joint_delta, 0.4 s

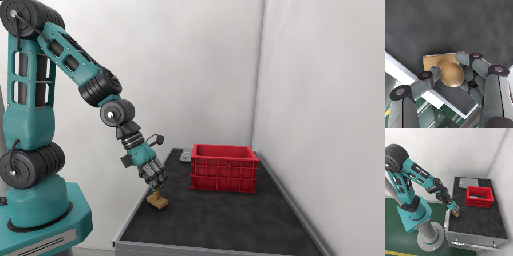R joints 43 4 142 2 9 36, 281 -254 70, 30 -32 -90, 12 -92 37, 24, tips 0 -17 120, 19 15 121, 0 22 123, -19 15 122. Camera 25 -715 350, 63 75 -21, 77 -64 2

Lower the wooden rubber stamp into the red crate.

R473459385499647455485t500510497i500497500m500487497r500496499
